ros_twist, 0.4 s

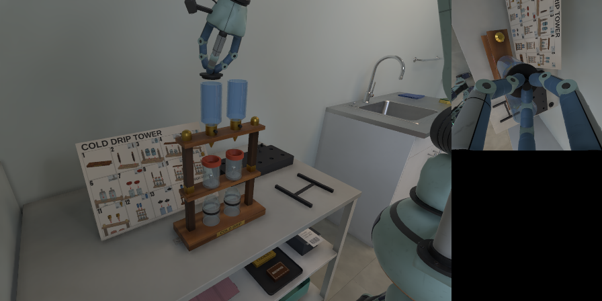R 429 379 501, 40 15 -91, 76 -61 24, 10, tips 0 -12 146, 11 6 146, -13 8 147. Base. Camera -106 705 568, 74 -52 -42, -57 -82 3

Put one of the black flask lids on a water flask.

twist: {linear: {x: -0.002, y: 0.005, z: -0.040}, angular: {x: -0.05, y: 0.03, z: 0.00}}
gripper: {position: 0.000}
thumb: {thumb_x: 0.000, thumb_y: 0.000, thumb_z: 0.000}
index: {index_x: 0.000, index_y: 0.000, index_z: 0.000}
middle: {middle_x: 0.000, middle_y: 0.000, middle_z: 0.000}
cmd_vel: {linear: {x: 0.000, y: 0.000}, angular: {z: 0.000}}
